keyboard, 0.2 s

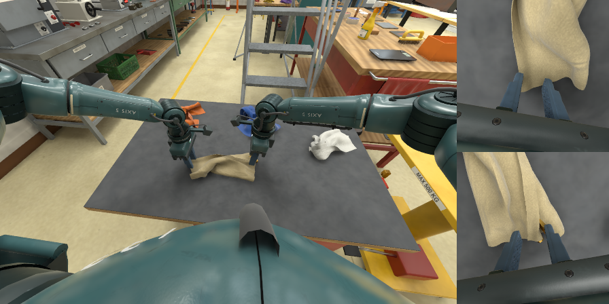R 86 470 385, -11 99 1, 13 0 99, 35. L -134 487 381, 9 100 -1, -12 1 -99, 30. Base. Head 7 49. Camera 1306, 0 75 66, 100 0 0

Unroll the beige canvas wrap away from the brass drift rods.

R> f6 L> f5
